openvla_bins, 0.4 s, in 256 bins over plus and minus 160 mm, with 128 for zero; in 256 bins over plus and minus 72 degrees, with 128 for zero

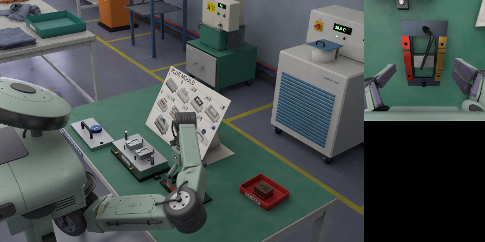R 12 217 1483, 0 87 50, 83 -28 48, 120. Base. Camera 984, 0 -86 -50

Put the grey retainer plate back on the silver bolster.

128 143 136 128 128 128 255 128 128 128
